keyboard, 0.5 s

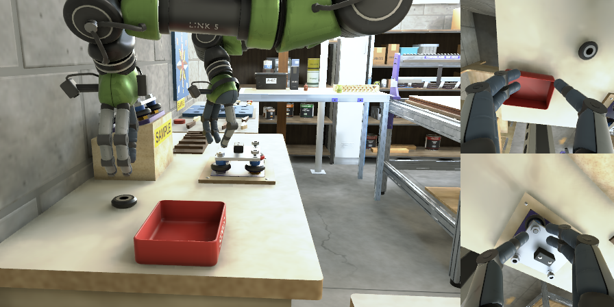R -27 195 941, -7 100 1, -58 -5 81, 27, tips 0 -22 145, 12 22 146, -12 22 146. L -168 160 610, 0 100 0, 0 0 100, 54, tips 0 36 145, 12 -35 146, -12 -35 146. Base. Camera 291, 0 24 97, 100 0 0

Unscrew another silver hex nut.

R> f3 k1 e56 l2 x1
